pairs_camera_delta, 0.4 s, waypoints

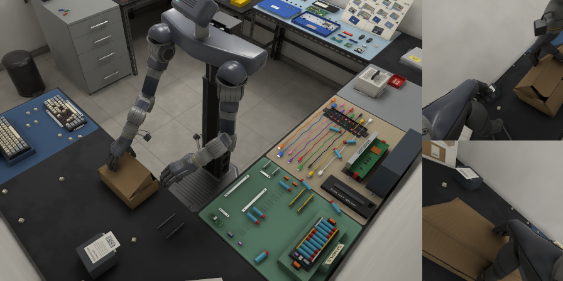R -399 101 1481, -6 68 73, -68 51 -53, 96, tips 15 -12 123, 21 101 125, 4 104 125, -13 106 122, -28 104 102. L -165 164 1321, -42 71 56, 82 2 58, 47, tips 14 -16 124, 21 -78 125, 4 -78 125, -12 -79 121, -27 -80 109. Base. Camera 2075, 3 -66 -75

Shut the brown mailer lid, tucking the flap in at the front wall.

R: position x=+6 y=+8 z=+21 rotation rx=+4.2 ry=+2.8 rz=-2.2 grip=-12 thumb thumb_x=+0 thumb_y=+2 thumb_z=+0 index index_x=+0 index_y=-10 index_z=+2 middle middle_x=+1 middle_y=-22 middle_z=+2 ring ring_x=+0 ring_y=-1 ring_z=+0 little little_x=+0 little_y=+0 little_z=+0 | L: position x=-1 y=+0 z=+0 rotation rx=+0.0 ry=+0.0 rz=+0.0 grip=+1 thumb thumb_x=+0 thumb_y=+0 thumb_z=+0 index index_x=+0 index_y=+0 index_z=+0 middle middle_x=+0 middle_y=+1 middle_z=+0 ring ring_x=+0 ring_y=+0 ring_z=+0 little little_x=+0 little_y=+0 little_z=+0 | base forward=+0 left=+0 turn_left=+0.0
